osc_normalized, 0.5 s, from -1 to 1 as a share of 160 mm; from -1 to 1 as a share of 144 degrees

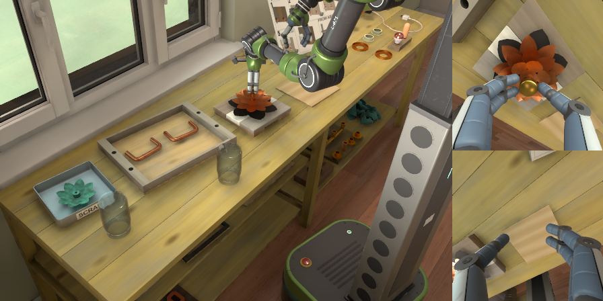R 675 -211 169, 0 0 -100, -31 -95 0, 59, tips 0 -39 145, 12 38 147, -12 37 147. L 567 111 130, -1 1 -100, 75 -66 -2, 29, tips 0 25 145, 12 -22 146, -12 -22 147. Base. Camera -541 1098 1059, 60 -47 -64, -61 -79 1

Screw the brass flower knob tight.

[-0.001, 0.002, 0.001, 0.000, 0.000, 0.000, 0.05, 0.000, 0.000, 0.000, 0.000, 0.000, 0.000, 0.000, 0.000, 0.000, 0.003, -0.001, -0.002, -0.002, -0.001, 0.044, 0.63, 0.000, -0.006, 0.000, 0.000, 0.023, 0.001, 0.000, 0.012, -0.002, 0.000, 0.000, 0.000]
